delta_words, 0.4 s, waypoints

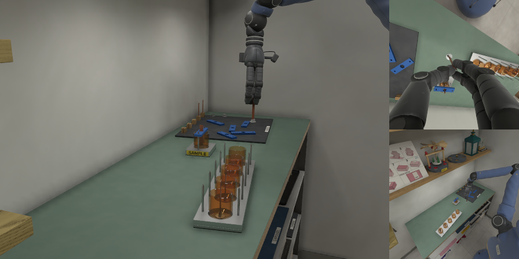R 196 218 1269, -5 97 -23, 0 -23 -97, 0, tips 0 -8 176, 15 6 178, -15 6 178. Base. Camera 415, 0 25 97, 100 0 0

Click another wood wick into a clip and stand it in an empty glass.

R left 51 up 2 near 157 ccw 17 open 1t500501500i500499499m500500500 B500500500
